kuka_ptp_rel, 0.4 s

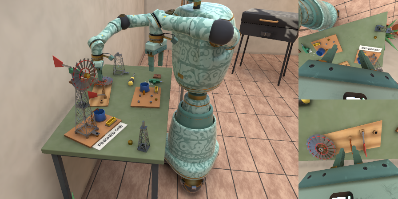R joints 96 33 -103 71 -114 92 -144, 584 -236 118, -3 -1 -100, 42 91 -2, 24. L joints 122 41 -99 116 143 -107 44, 421 156 306, 0 0 -100, 89 45 0, 67. Torso joints 298. Base. Camera 939 1034 729, -41 -75 -51, -88 48 0

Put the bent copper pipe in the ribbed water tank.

R: PTP_REL {A1 -1.25, A2 -0.43, A3 0.48, A4 -0.42, A5 0.03, A6 -1.31, A7 0.90}
